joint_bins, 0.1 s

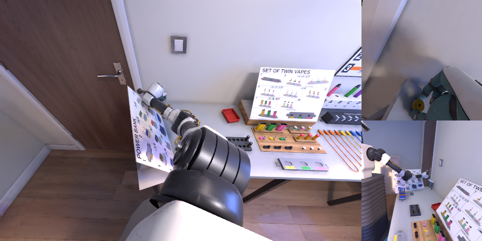R joints 23 45 54 11 -61 55, 427 -707 15, 0 0 -100, 33 -94 0, 7, tips 16 31 124, 15 62 125, 6 44 71, -10 40 63, -21 39 57. Torso joints 348. Base. Head -69 47. Camera 37 -81 647, 22 -63 -74, -93 -36 3

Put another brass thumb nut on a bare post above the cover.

128 128 128 128 128 128 0 128 128 128 128 128 128 128 128 128 128 128 127 128 128 128 128 128 128 128 128 128
